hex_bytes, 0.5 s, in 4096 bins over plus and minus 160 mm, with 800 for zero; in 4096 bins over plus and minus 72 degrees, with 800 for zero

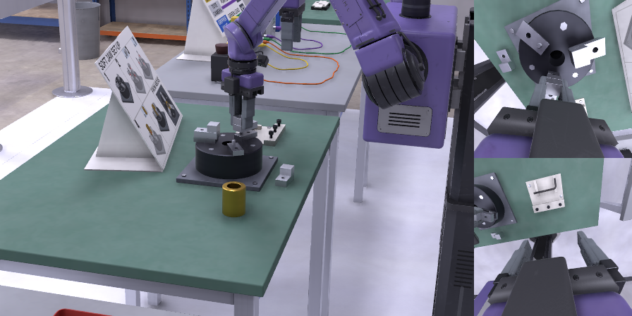R 144 446 1990, 0 100 0, 27 0 96, 94. L 16 591 1770, -1 100 -1, -71 0 70, 28. Base. Camera 708, 0 36 93, 100 -1 0

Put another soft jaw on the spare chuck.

8008008008008008000007FF801876800800800FFE800800800
